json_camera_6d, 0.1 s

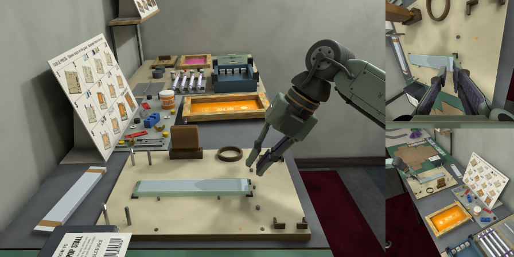R 137 71 701, -46 78 42, 87 49 4, 14. Base. Camera 454, -7 -90 -42
{"arm": {"position": [0.137, 0.071, 0.701], "rotation": [0.174, -0.381, 0.908, 0.871, 0.490, 0.039], "gripper": 0.014}, "base": [0.000, 0.000, 0.000]}

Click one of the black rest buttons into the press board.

{"arm": {"position": [0.143, 0.029, 0.705], "rotation": [0.439, -0.291, 0.850, 0.842, 0.463, -0.276], "gripper": 0.022}, "base": [0.000, 0.000, 0.000]}
